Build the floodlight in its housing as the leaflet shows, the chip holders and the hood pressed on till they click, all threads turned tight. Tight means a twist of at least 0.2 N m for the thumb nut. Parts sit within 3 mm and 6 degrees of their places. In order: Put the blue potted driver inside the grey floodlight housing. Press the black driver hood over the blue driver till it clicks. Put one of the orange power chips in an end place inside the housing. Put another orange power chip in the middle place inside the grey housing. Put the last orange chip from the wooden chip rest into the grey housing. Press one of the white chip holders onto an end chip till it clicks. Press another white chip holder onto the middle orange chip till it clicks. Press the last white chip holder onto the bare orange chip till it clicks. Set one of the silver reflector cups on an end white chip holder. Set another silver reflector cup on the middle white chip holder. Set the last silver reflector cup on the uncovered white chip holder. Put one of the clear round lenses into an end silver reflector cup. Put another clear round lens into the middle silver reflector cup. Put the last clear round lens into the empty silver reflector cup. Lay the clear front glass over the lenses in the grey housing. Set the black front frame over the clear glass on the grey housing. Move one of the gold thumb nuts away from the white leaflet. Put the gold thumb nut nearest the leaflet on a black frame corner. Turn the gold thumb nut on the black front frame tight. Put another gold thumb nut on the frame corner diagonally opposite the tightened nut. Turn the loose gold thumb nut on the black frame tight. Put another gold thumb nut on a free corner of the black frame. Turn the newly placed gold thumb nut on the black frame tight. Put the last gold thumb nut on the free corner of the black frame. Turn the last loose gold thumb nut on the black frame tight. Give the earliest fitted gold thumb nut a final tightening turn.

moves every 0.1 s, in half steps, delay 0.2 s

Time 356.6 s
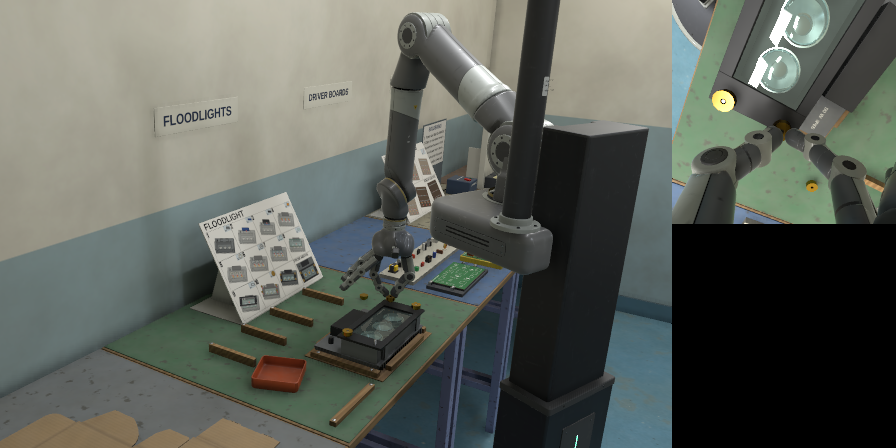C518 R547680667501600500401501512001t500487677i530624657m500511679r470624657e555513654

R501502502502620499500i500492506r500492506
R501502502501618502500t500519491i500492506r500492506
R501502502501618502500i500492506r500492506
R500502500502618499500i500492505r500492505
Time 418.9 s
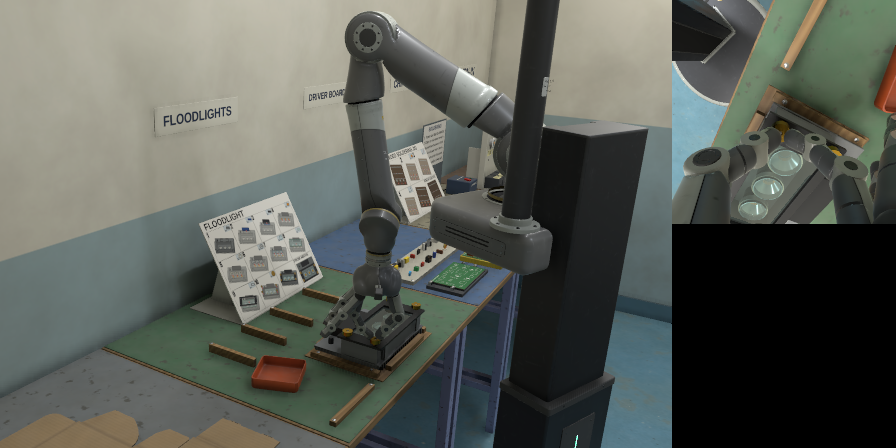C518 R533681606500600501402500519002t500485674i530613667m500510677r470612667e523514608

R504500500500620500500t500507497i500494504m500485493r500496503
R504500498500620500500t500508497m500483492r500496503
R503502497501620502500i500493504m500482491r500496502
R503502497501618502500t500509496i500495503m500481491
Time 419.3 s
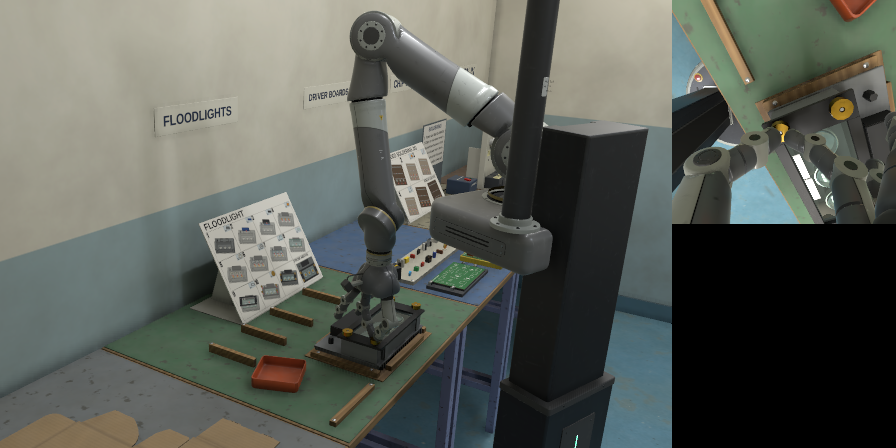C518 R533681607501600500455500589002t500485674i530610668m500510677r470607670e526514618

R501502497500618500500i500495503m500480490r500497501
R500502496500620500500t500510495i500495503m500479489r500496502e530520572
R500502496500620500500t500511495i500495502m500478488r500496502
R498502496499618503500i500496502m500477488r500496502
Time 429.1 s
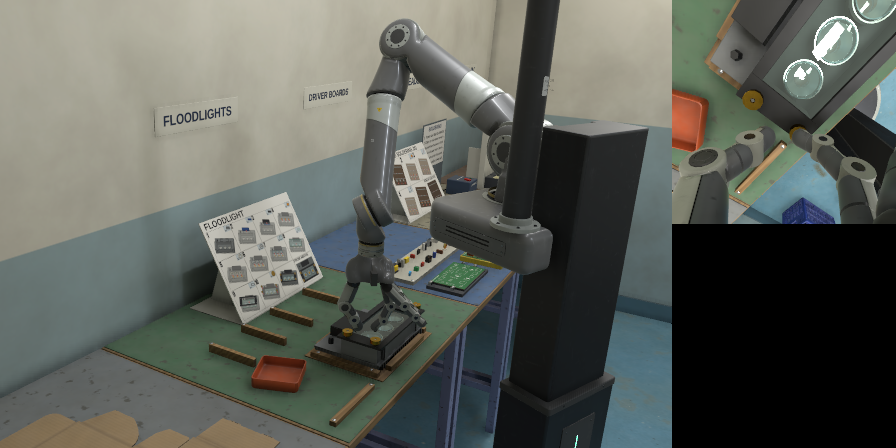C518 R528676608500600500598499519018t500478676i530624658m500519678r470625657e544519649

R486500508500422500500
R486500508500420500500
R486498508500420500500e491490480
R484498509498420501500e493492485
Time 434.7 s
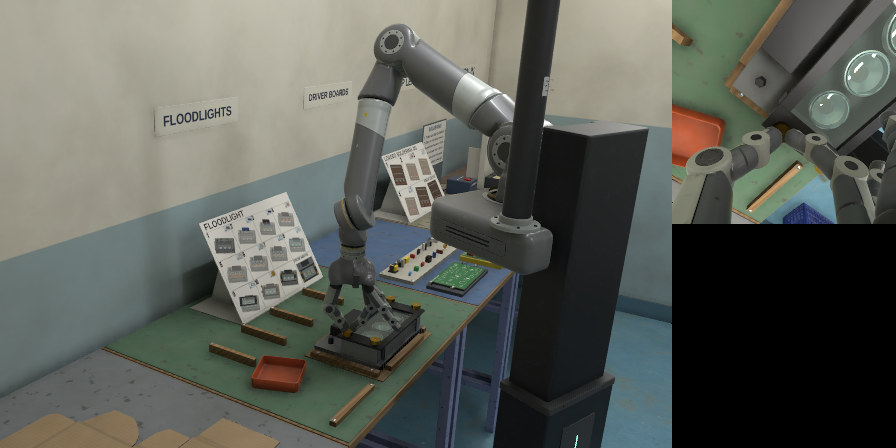C518 R518681616500600501599499513002t500486674i530607670m500511677r470613667e541522649

R498502496501576502500t500520490i500498501m500467481e506508513
R497502499501572502500
R497502499498538501500t500522489i500498501m500465479r500495503
Rt500522488i500498501m500464478r500493505
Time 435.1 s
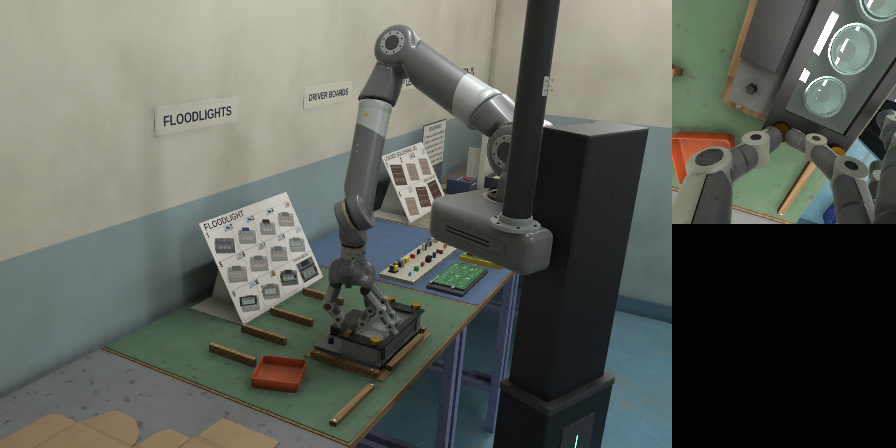C518 R518681615500600501598500478003t500485675i530605671m500511677r470612667e541523650

hold
Rt500524487i500498501m500462476r500494503
R497502499500522500500i500498501r500498501
R497502499500562500500t500525487m500461475r500499500
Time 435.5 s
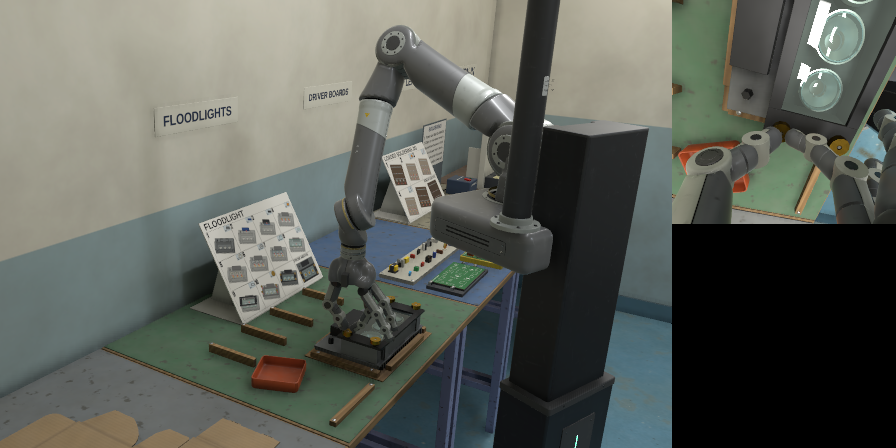C518 R518681615500600500595500469003t500485675i530603672m500511677r470606671e542523651

R497502499501580502500t500526486i500498501m500460474r500496502e503508507
R497502499501554502500i500498501m500460473r500496502
Rt500526485i500498502m500459472r500495502
hold
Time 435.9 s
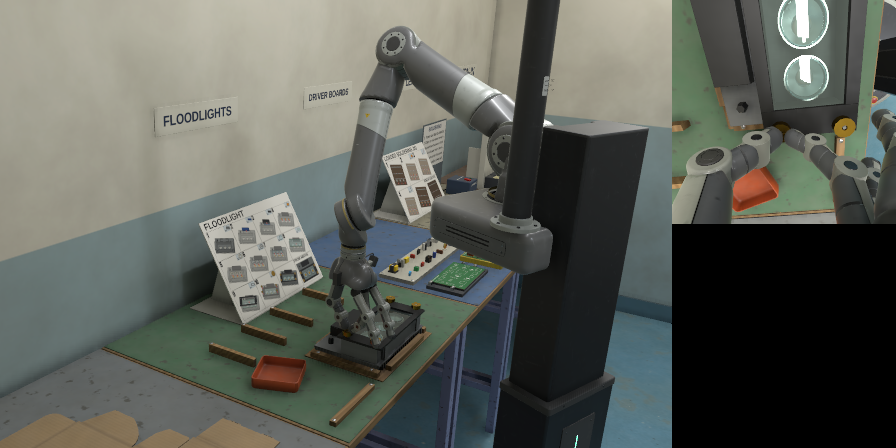C518 R518681615500600500574500433001t500486675i530601673m500511677r470602673e542524651

Rt500528484i500498501m500458470
R496502502500510500500i500497501m500457470r500498501
R496502502500540500500t500529483m500456469
R496502502500562500500i500498501m500455468r500498501
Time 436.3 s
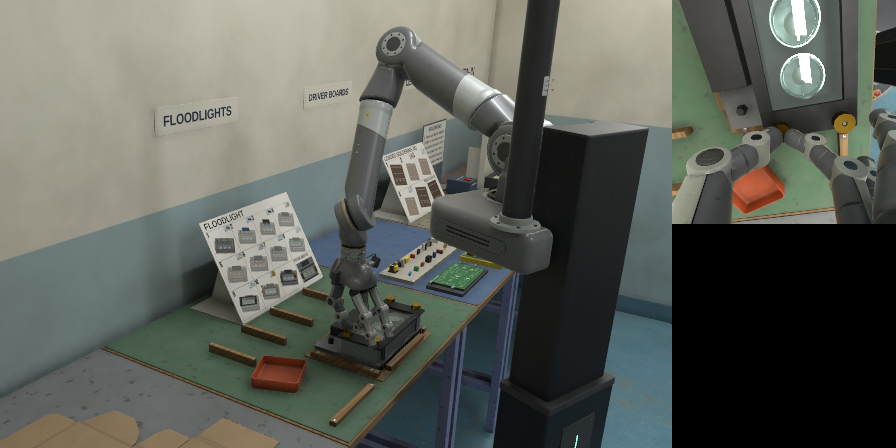C518 R518681615500600500572500431001t500486675i530599675m500511677r470598674e542524652

R496502502500544500500t500530482m500454467r500498501e503506507
R498502501501518502500
hold
R496502502500504500500i500498501m500454466r500498501
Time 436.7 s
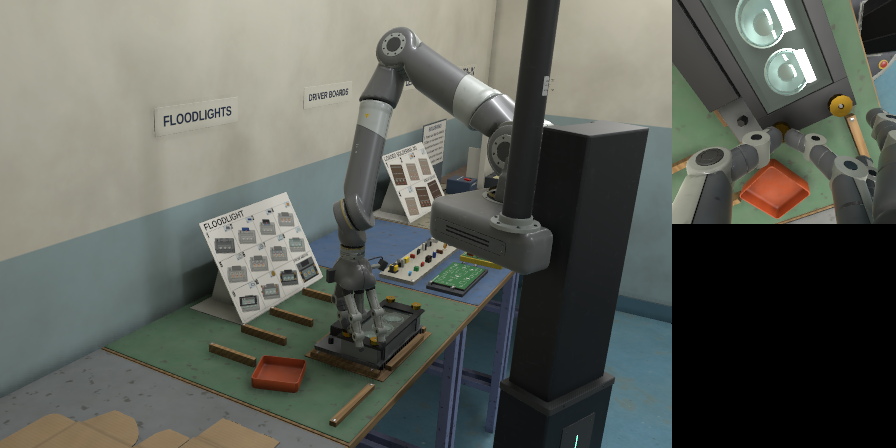C518 R518681615500600500549500413001t500486675i530597675m500511677r470597675e543524652

hold
hold
Ri500500499m500455467r500501500
Rt500521489i500509496m500467479r500509496
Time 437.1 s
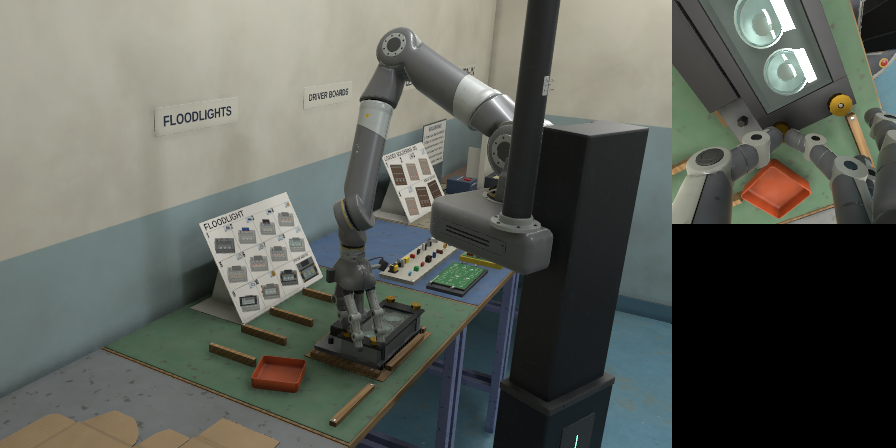C518 R518681614500600500548500413001t500486675i530595676m500511677r470595676e543524652

Rt500504497i500517491m500491494r500517491
Rt500493501i500523486m500507500r500523486
Rt500491501i500518488m500510501r500520486
R499500503t500490502i500514489m500511502r500513490
R501500502t500491503i500509493m500506502r500506494
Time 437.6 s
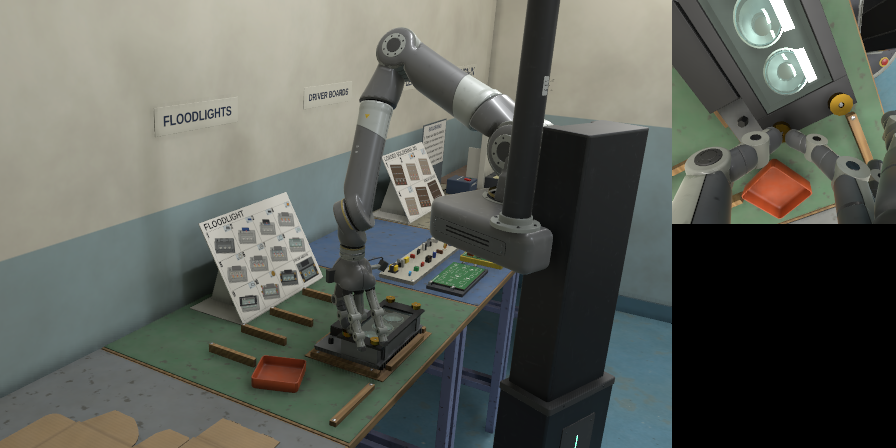C518 R518681615500600500547500412004t500485674i530613666m500512676r470614666e543525652

Rt500497501r500505496
R500498500i500505496m500499500
R500486500t500502500r500503497
R500474500t500496500i500502498m500504500r500505496
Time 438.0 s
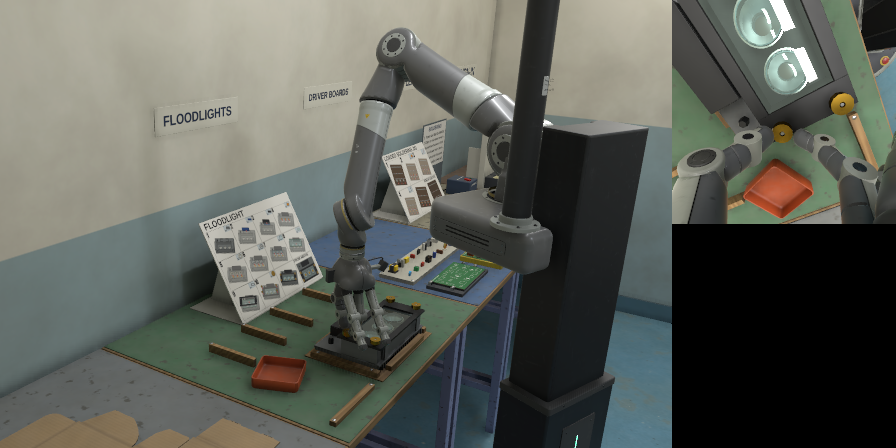C518 R518681615500600500547500412021t500476676i530622659m500521678r470620661e543525652

R502466499t500488500m500513500
R500458500t500485500m500515500
R500444500e530448484
R500432500r500502498e541440484
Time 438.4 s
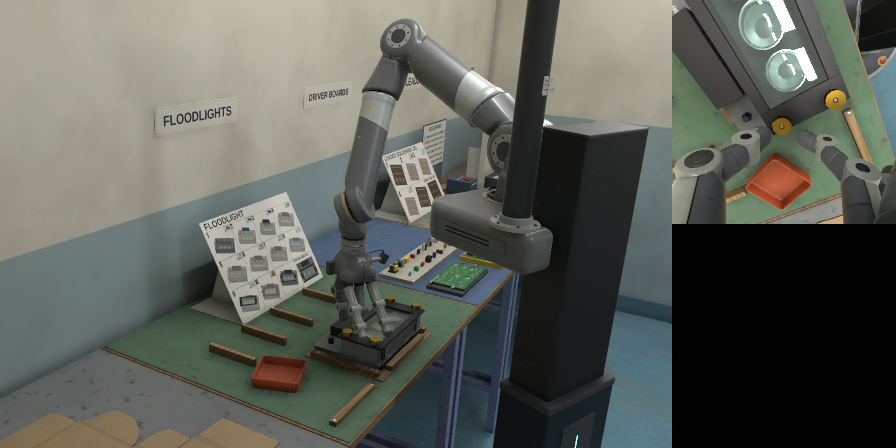C518 R518675615500600500547500412032t500471676i530625657m500527678r470623659e545519651

R502420499e551434482
R502418499e555436482
R500430500e550448484
R500444500e541462488
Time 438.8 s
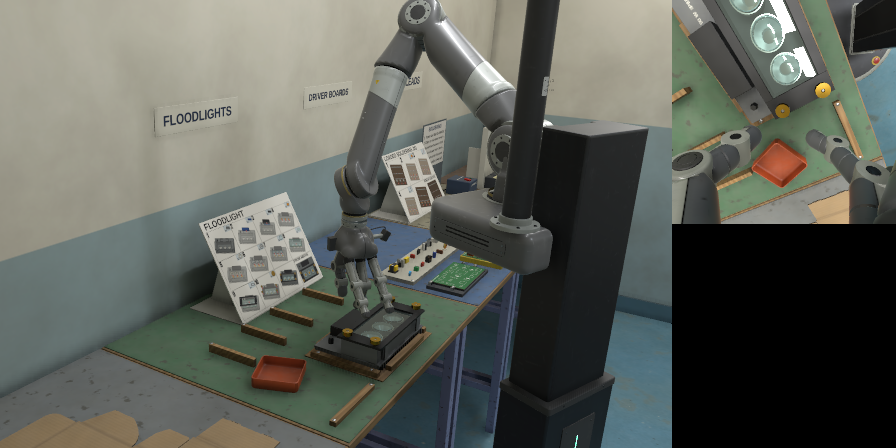C518 R518659615500600501547501412049t500462676i530625657m500535678r470623659e553506647

R500462500r500503497e530476493
R500476500
R500488500
hold
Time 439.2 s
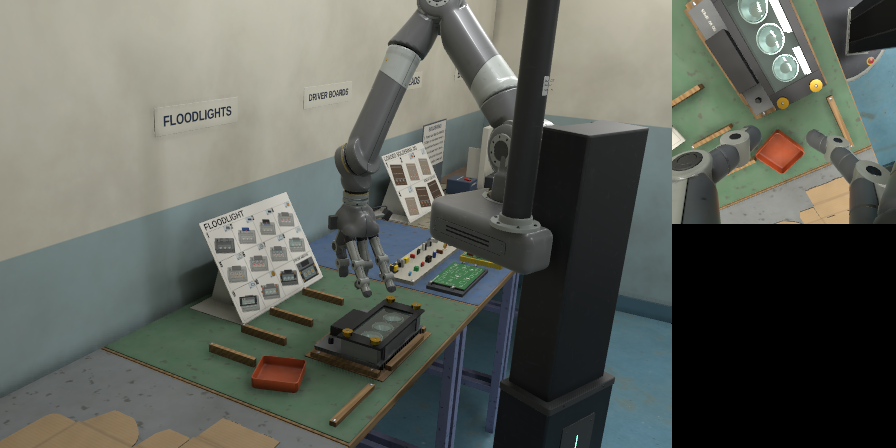C518 R518648615500600501547500412050t500462676i530625657m500535678r470623659e563497644

hold
hold
hold
hold
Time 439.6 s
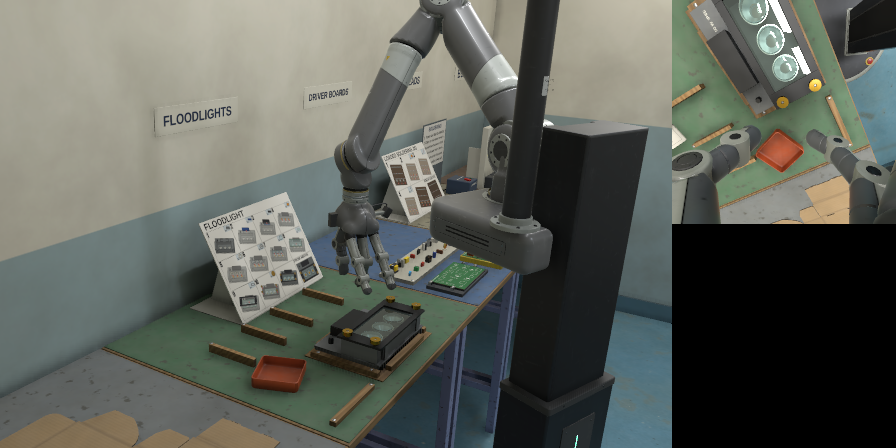C518 R518647615500600500547500412050t500462676i530625657m500535678r470622659e564496643

hold
hold
hold
hold
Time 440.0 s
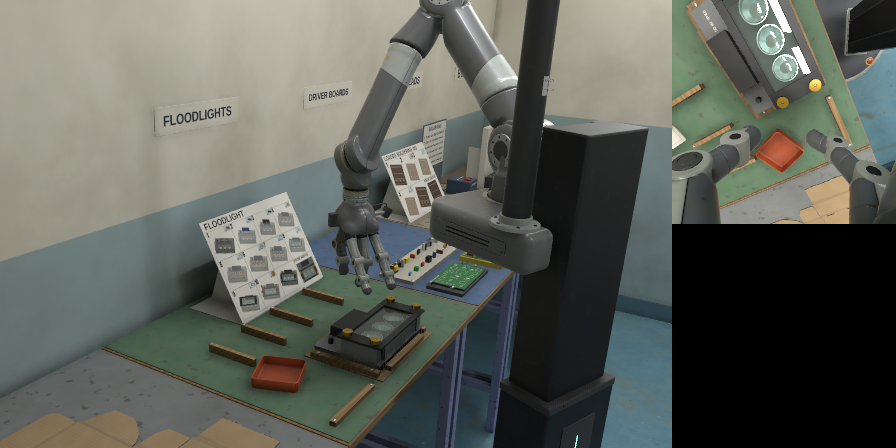C518 R518648615500600500547500412050t500462676i530625657m500535678r470622659e564496643

hold
hold
hold
hold
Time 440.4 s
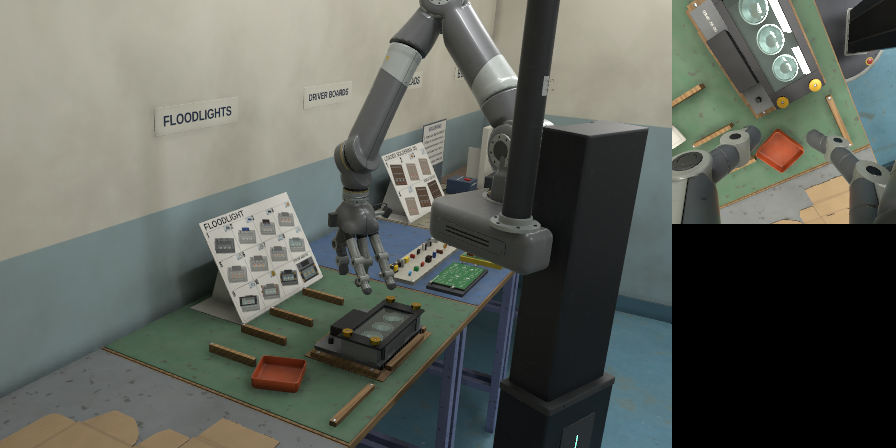C518 R518648615500600500547500412050t500462676i530625657m500535678r470622659e564496643

done
